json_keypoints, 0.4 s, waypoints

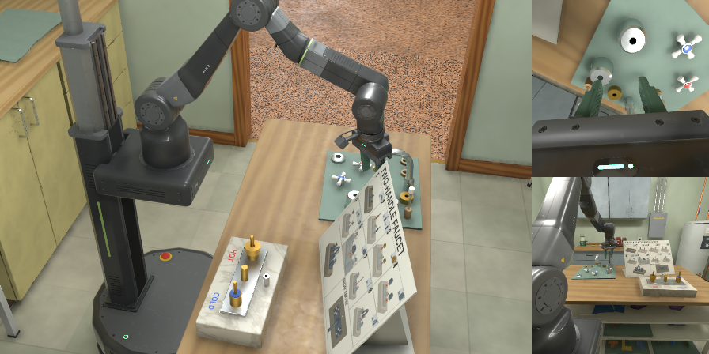R 679 -80 138, 12 11 -99, -68 74 0, 49. Base. Camera 710 -1483 1171, -18 77 -61, 98 22 0
{"arm": {"points": [664.5, -93.1, 256.3, 702.3, -105.2, 137.9, 655.7, -54.4, 137.9]}, "base": [0.0, 0.0, 0.000]}

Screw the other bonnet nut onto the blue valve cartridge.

{"arm": {"points": [741.3, -58.6, 221.3, 777.4, -37.5, 103.7, 708.7, -32.2, 103.7]}}
